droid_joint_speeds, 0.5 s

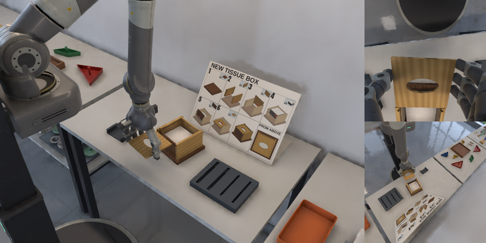R joints 12 51 -3 137 -21 -11 -75, 366 -71 114, 2 2 -100, 4 100 3, 116, tips 0 -74 176, 30 65 178, 0 65 178, -30 65 178. Torso joints 927. Base. Camera -181 -874 974, 53 58 -62, 74 -68 0

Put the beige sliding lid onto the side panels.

[0.03, 0.08, 0.02, -0.07, 0.09, 0.00, -0.10, 0.34, 0.000, 0.000, 0.000, 0.000, 0.000, 0.000, 0.000, 0.000, 0.000, 0.000, 0.000, 0.000, -0.001, 0.000, 0.000, 0.000]
